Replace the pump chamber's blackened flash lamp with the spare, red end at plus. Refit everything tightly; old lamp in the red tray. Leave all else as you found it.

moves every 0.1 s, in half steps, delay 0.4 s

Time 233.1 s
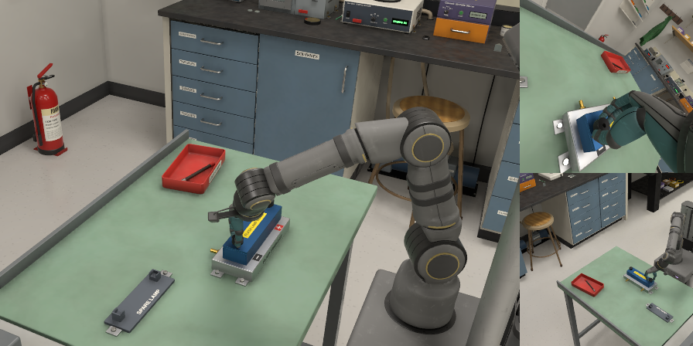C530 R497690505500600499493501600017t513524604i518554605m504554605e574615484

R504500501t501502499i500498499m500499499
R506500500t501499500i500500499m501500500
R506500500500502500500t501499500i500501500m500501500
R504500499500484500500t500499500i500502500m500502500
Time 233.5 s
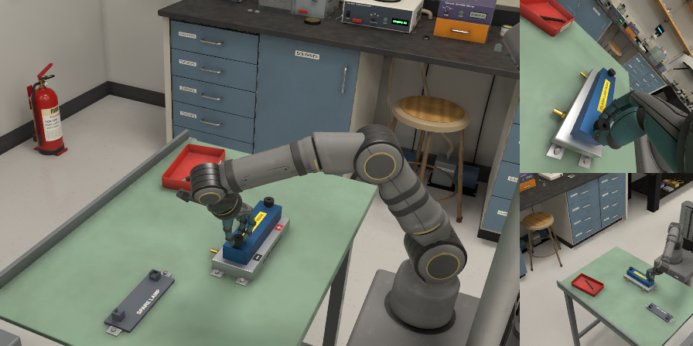C530 R496690505500600500570500572017t512524604i518554605m504555605e556624484

R502500501500458500500t500498500i500503500m500503500
R502500501500428500500t500497500i500504500m500504500
R501498503500394500500i500502500
R501498503500366500500
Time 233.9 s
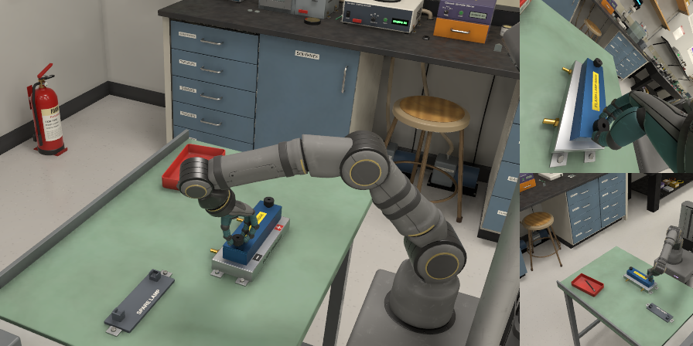C530 R497690505500600500584500555021t513522604i518555605m504555605e553627484

R501498503500348500500t500499500i500501500m500501500
R501498503500340500500m500501500
R499498502500338500500i499502500
R500500500500342500500
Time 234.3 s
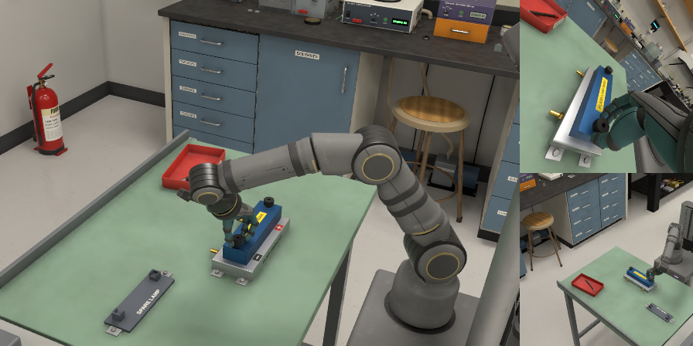C530 R497690505500600500562500578027t513519604i518559605m504559605e559622483

R500500500500354500500m499501500
R501500498500366500500
R500498500499382502500
R497498501501396503500
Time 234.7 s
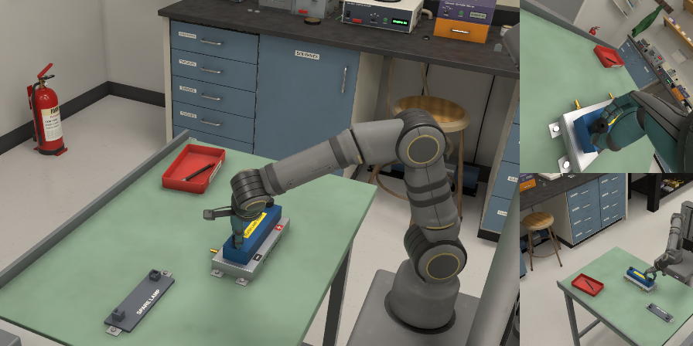C530 R497690506500600499482501598029t513518604i518560605m504560605e577614484

R497496503501408503500
R496498505501414503500
R499498504501412503500
R497498503499408502500
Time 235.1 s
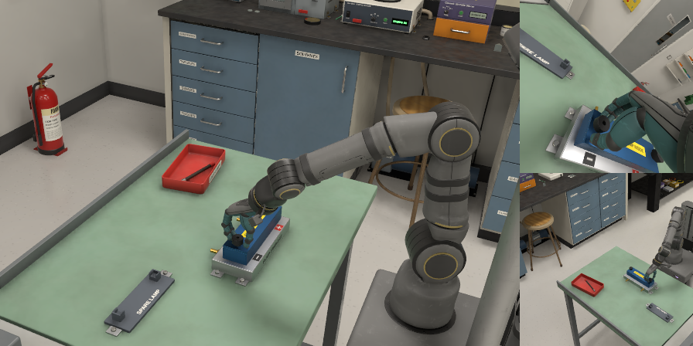C530 R498690505502600499419502558030t513518604i517561605m503561605e591611486

R496498501499404502500
R494496500499394504500
R494496498499376504500
R496496499499356504500
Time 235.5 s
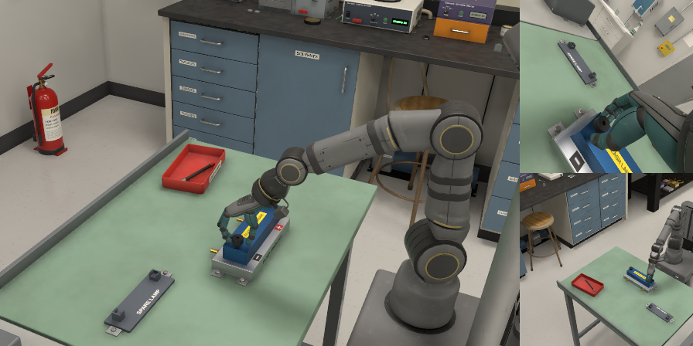C530 R498690505501600500401501513030t513518604i517561605m503561605e592611487

R498498499499344502500e369542515
R500500500497338501500
R500500500497338501500
R502500501498346499500t500505500i500497500m500496500
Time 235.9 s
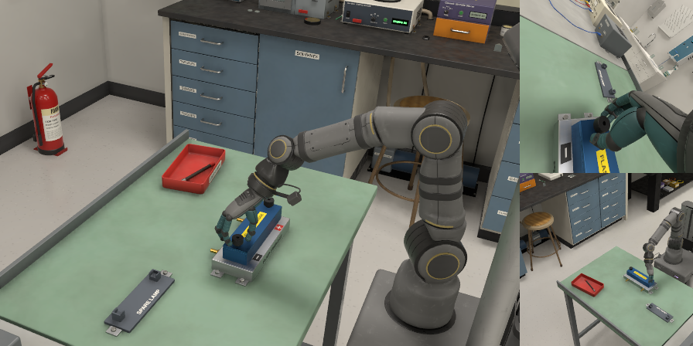C530 R497690505502600500406502466030t513518604i517561605m503561605e584612488

R502500501498370499500i500496500
R502500501498402499500m500496500
R502500501498442499500t500504500i500496500m500496500
Rt499499500i500496500m500496500
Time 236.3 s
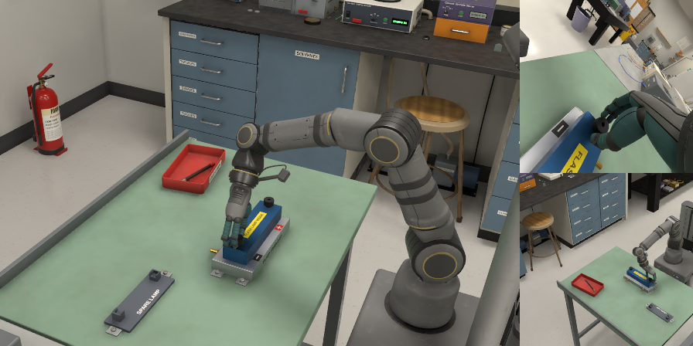C530 R497690505500600501473501404030t513518604i517561605m503561605e564619491

Ri500501500m500496500
Rm500496500
Rt500503499i500499500m501500500
Rt501508498i500495499m501499499
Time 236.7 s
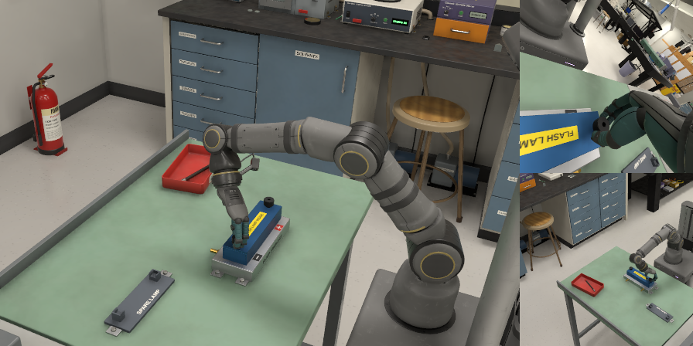C530 R497690505500600500534500406022t513522605i517557605m503556605e553627494

Rt501509498i500494499
Rm500497499
Rt501509498i500494499
Rt501511498m500496499
hold
Ri500493498
Rt501511497
hold
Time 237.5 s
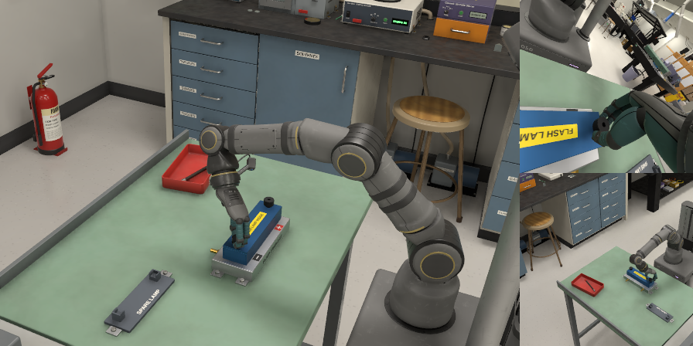C530 R497690505500600500538500407019t513523604i518555605m504554605e553628494

R503500503500502500500
R501500503500532500500
R501500503500570500500e535470490
R501498503500612500500t502512497i499492498m500496499
R501498503500640500500t503514496i499491497m500495498
R501498503500656500500t504515496i499490497
R501500503498660499500
R501500503498662499500
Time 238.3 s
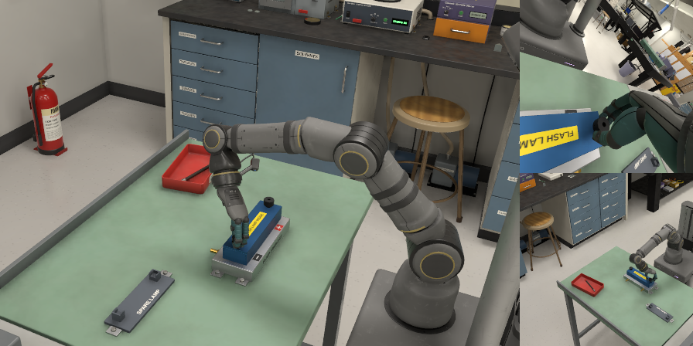C530 R497690505500600500525500403018t512524604i518555605m504554605e555626494

R503500503500660500500t503515495
R503500503499644502500
R503500503501620503500
R501498503501600504500
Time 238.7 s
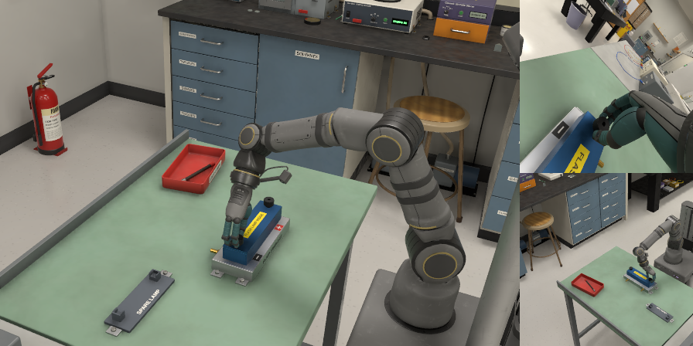C530 R497690505500600501449501414018t512524604i518555605m503553605e570616490

R499498502501590503500t502513496i499487496
R499498502501586503500
R499498502499584502500
R499500502501584503500
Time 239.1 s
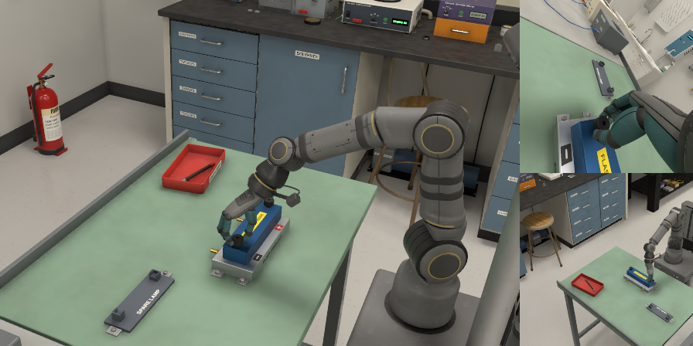C530 R497690505502600500402502478017t513525604i518556605m503554605e588611488

R499500502502590501500
R499498502502610501500
R499498504502632501500
R499498504504650501500
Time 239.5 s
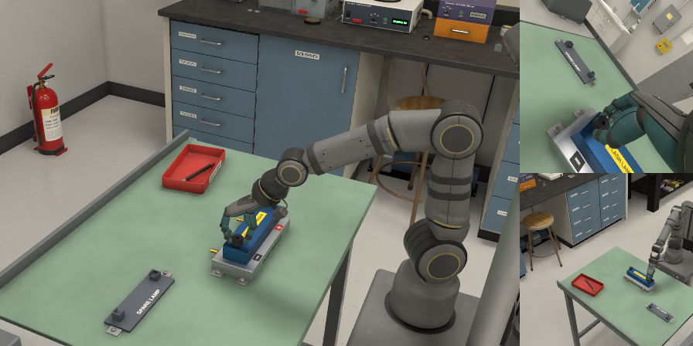C530 R497690505501600499404501527017t514525604i518556605m503553605e593611487

R499498504504658499500
R499498504504662499500
R501498503503662499500
R501498503503664499500
